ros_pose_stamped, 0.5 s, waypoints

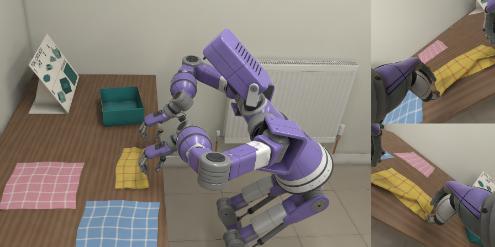R 512 -117 80, 14 0 -99, 99 0 14, 26, tips 15 26 124, 21 67 125, 4 67 125, -13 68 122. L 512 86 81, 14 0 -99, -99 0 -14, 27, tips 15 -26 124, 21 -68 125, 4 -68 126, -13 -68 121. Base. Camera 551 1277 1051, -11 -84 -54, -99 10 6
right_pose: {position: {x: 0.5119, y: -0.1165, z: 0.0801}, orientation: {x: 0.704, y: 0.706, z: 0.050, w: 0.052}}
right_gripper: {position: 0.0260}
right_thumb: {thumb_x: 0.0149, thumb_y: 0.0260, thumb_z: 0.1242}
right_index: {index_x: 0.0207, index_y: 0.0670, index_z: 0.1252}
right_middle: {middle_x: 0.0038, middle_y: 0.0670, middle_z: 0.1249}
right_ring: {ring_x: -0.0127, ring_y: 0.0677, ring_z: 0.1219}
left_pose: {position: {x: 0.5124, y: 0.0863, z: 0.0810}, orientation: {x: -0.704, y: 0.707, z: -0.050, w: 0.052}}
left_gripper: {position: 0.0269}
left_thumb: {thumb_x: 0.0151, thumb_y: -0.0258, thumb_z: 0.1243}
left_index: {index_x: 0.0210, index_y: -0.0677, index_z: 0.1251}
left_middle: {middle_x: 0.0043, middle_y: -0.0677, middle_z: 0.1257}
left_ring: {ring_x: -0.0126, ring_y: -0.0676, ring_z: 0.1214}
base: {forward: 0.0000, left: 0.0000, turn_left: 0.000}

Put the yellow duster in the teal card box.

right_pose: {position: {x: 0.5145, y: -0.1155, z: 0.0849}, orientation: {x: 0.689, y: 0.722, z: 0.050, w: 0.051}}
right_gripper: {position: 0.0458}
right_thumb: {thumb_x: 0.0149, thumb_y: 0.0142, thumb_z: 0.1242}
right_index: {index_x: 0.0207, index_y: 0.0789, index_z: 0.1252}
right_middle: {middle_x: 0.0038, middle_y: 0.0789, middle_z: 0.1249}
right_ring: {ring_x: -0.0127, ring_y: 0.0782, ring_z: 0.1220}
left_pose: {position: {x: 0.5132, y: 0.0912, z: 0.0855}, orientation: {x: -0.705, y: 0.706, z: -0.048, w: 0.050}}
left_gripper: {position: 0.0264}
left_thumb: {thumb_x: 0.0151, thumb_y: -0.0259, thumb_z: 0.1243}
left_middle: {middle_x: 0.0043, middle_y: -0.0679, middle_z: 0.1257}
left_ring: {ring_x: -0.0125, ring_y: -0.0674, ring_z: 0.1218}
base: {forward: 0.0000, left: -0.0001, turn_left: 0.000}
